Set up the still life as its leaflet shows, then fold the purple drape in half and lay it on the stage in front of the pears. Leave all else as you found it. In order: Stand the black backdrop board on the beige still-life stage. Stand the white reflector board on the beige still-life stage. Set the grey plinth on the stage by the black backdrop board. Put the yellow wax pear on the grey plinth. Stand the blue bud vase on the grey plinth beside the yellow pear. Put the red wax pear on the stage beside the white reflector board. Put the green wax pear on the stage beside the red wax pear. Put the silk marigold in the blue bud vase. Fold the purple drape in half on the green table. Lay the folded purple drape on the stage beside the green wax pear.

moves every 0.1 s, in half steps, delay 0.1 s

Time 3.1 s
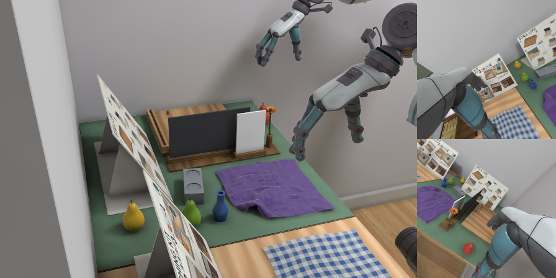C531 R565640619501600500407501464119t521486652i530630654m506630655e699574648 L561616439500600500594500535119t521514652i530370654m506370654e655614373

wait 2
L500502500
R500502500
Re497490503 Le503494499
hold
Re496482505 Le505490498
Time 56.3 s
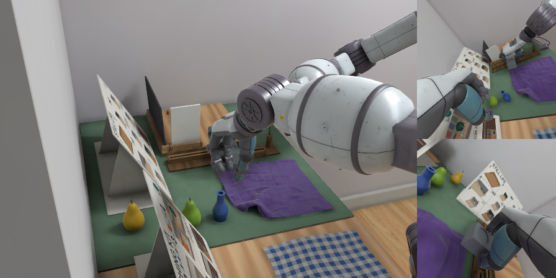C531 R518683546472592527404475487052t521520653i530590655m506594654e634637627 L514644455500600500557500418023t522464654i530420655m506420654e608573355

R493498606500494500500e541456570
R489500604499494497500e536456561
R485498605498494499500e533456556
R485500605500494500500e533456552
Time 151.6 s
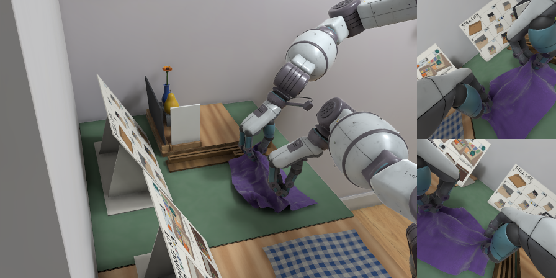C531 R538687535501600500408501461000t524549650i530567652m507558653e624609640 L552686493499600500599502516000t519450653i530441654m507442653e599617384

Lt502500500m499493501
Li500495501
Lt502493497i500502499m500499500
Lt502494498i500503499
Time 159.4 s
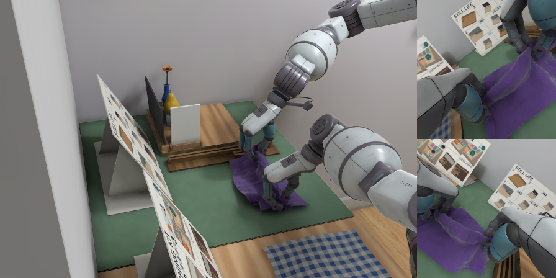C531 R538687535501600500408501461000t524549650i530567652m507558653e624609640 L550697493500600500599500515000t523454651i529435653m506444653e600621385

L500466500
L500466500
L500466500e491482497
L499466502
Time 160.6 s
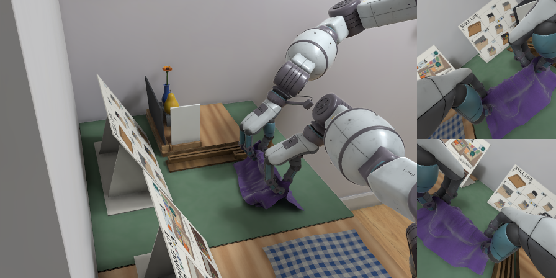C531 R538685535501600500408501461000t524549650i530567652m507558653e624609640 L549682493500600500599500515000t523454651i529435653m506444653e598616384

R500438500 L500442500e486474497
R500424500 L500428500e482466496
R500414500 L499418502e482464498
R500408506 L499412508e479466505
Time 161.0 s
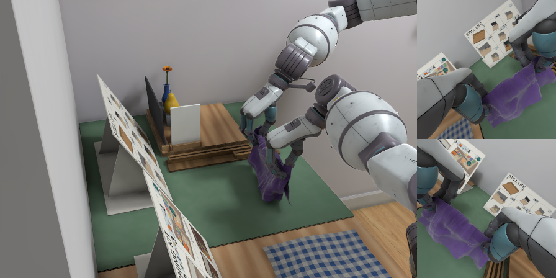C531 R538667535500600500408500461000t524549650i530567652m507558653e622600643 L549666493500600500599500515000t523454651i529435653m506444653e595609383

R500412517 L498414518e473470516
R499430544500504500500 L498432544500500500500e465484541
R500450568502508501500 L499452570501500503500e457498563
R499476587504512501500 L499476589502500505500e457510576
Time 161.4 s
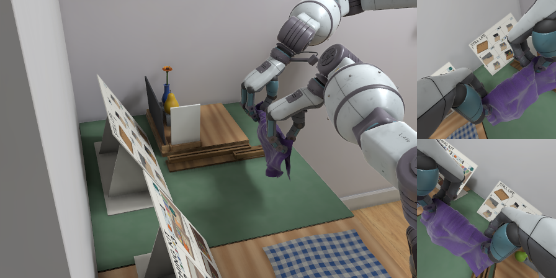C531 R538652543500600501407500464000t524549650i530567652m507558653e626591649 L549651502499600501599501515000t523454651i529435653m506444653e587605391

R497492592506516502500 L499492595504502508500e463518582
R497498592506516502500 L499498595505502510500e469518582
R498498590505514504500 L499500593506502508500e473516584
R497500592505514504500 L500500591504502508500e475516584
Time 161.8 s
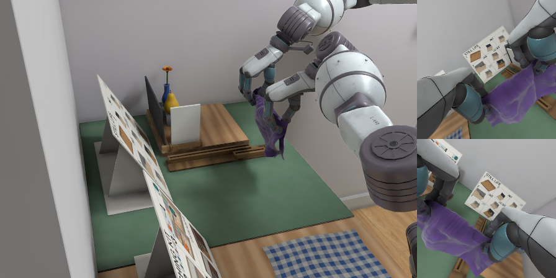C531 R537651564498600505403499474000t524549650i530567652m507558653e637587657 L549649523494600504599506514000t523454651i529435653m506444653e580609409

R499502595506514502500 L499502593504500508500e477514585
R499502595506514502500 L499500595506500508500e481512585
R497500592505512504500 L499498593506502508500e486510584
R500500591505512504500 L500500591504502508500e488508583
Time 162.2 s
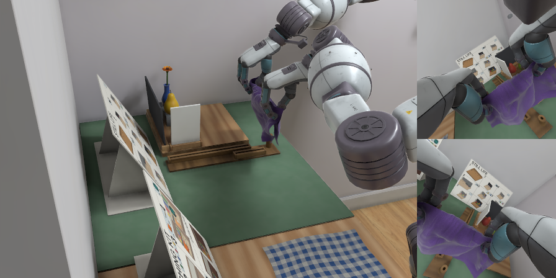C531 R537651584496600509401498484000t524549650i530567652m507558653e648583663 L548650543488599507599511513000t523454651i529435653m506444653e576612428

R499500593506514502500 L500500591504502508500e492506584
R499500595506514502500 L499500593506502508500e494504583
R499502593505514504500 L499500593506502508500e496504583
R499502593505516504500 L499500593506502508500e499504582
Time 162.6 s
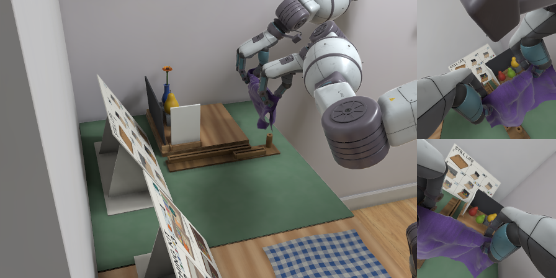C531 R536651603496599512400497493000t525549650i530567653m507558653e655581666 L548650561484598510598515512000t523454651i529435653m506444653e574612442

R497502592505516504500 L499502593506502508500e504502580
R495514587505514504500 L499516589506500508500e509506577
R494530583506510502500 L495530581504500508500e514510570
R492552567 L492554567e517520555
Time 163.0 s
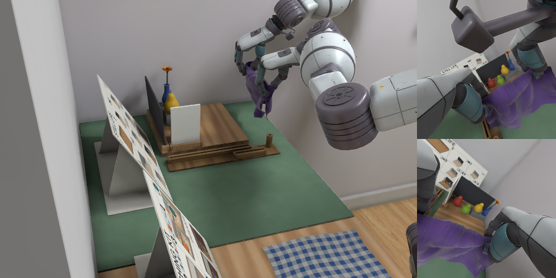C531 R536654624495599517400494504000t525549650i530567653m507558653e664579669 L547653583478597513597520512000t523454651i529435653m506444653e576614465

R487564550502502501500 L487566549e518524538
R487570531 L488570530e517526523
R485560518 L485564518e515522512
R483554511 L482556511e513520506
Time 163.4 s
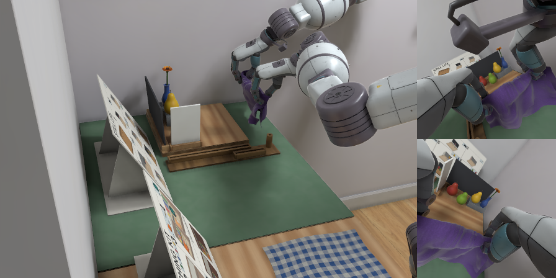C531 R533668633495598517400494505000t525549650i530567653m507558653e662582668 L544667592478597513597521512000t523454651i529435653m506444653e580618472

R482552511 L478552507502500501500e511518504
R476548509 L473550505e509514503
R470546507 L468546506e509510505
R466542505 L463542504e507508505
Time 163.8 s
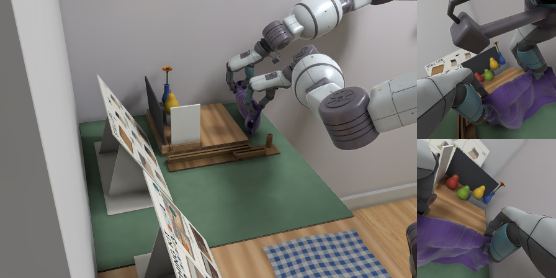C531 R527679635495598517400494505000t525549650i530567653m507558653e657587665 L538677593478597513597521512000t523454651i529435653m506444653e582621474

R463540502 L460540501e505508504
R462536499 L456538498e505506504
R461534497 L455534497e503504503
R457528496 L451528494e502500501
